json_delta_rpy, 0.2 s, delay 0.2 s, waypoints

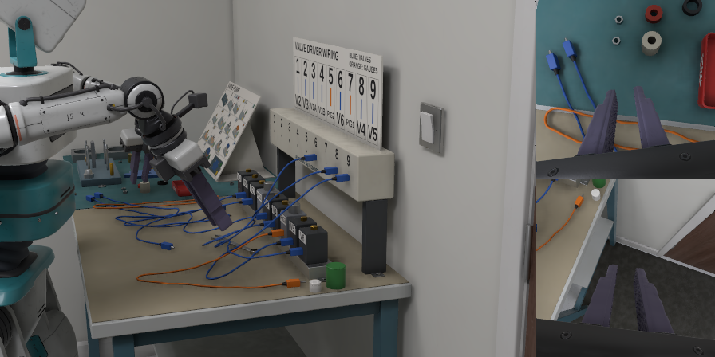R 512 -372 220, 44 25 -86, 49 -87 0, 23. L 199 537 70, -23 38 -90, 85 52 0, 23. Base. Camera 635 -1699 626, -3 97 -24, 100 2 -2

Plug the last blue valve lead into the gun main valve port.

{"right": {"position": {"x": 0.1, "y": -0.3, "z": -0.1}}, "left": {"position": {"x": -2.0, "y": 2.1, "z": -5.0}, "rotation": {"roll": 0.0, "pitch": -0.2, "yaw": -0.2}}}
